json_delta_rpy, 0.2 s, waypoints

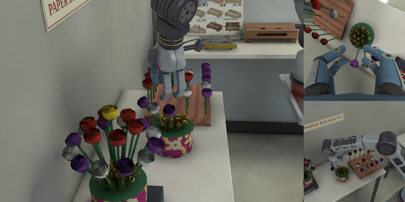R 794 355 181, 13 -34 -93, -44 83 -36, 41, tips 18 -28 146, 18 29 147, -18 28 146, -18 -28 146. Camera 705 1178 575, 14 -87 -47, -99 -13 -5

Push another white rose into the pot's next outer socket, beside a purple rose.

{"arm": {"position": {"x": -11.6, "y": -49.3, "z": -10.8}, "rotation": {"roll": 7.3, "pitch": 0.5, "yaw": 4.1}, "thumb": {"thumb_x": 0.0, "thumb_y": -0.1, "thumb_z": 0.0}, "index": {"index_x": 0.0, "index_y": -0.8, "index_z": -0.5}, "middle": {"middle_x": 0.0, "middle_y": -0.2, "middle_z": 0.2}, "ring": {"ring_x": 0.0, "ring_y": -0.1, "ring_z": -0.1}}}
